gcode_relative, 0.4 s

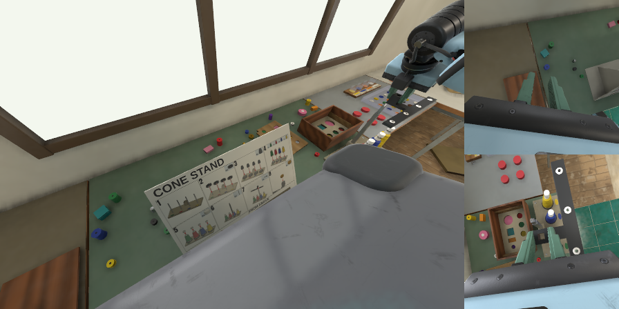R 286 -728 1102, -1 -51 -86, -100 1 1, 23. L 416 346 1124, 46 -21 -86, -43 -90 0, 26. Base. Head -30 50. Camera 152 -39 1363, 56 -32 -77, -50 -87 0

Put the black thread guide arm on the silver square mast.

T1 G91 G1 X18.0 Y-36.8 Z-15.1 A0.1 B0.0 C1.1 S0.6
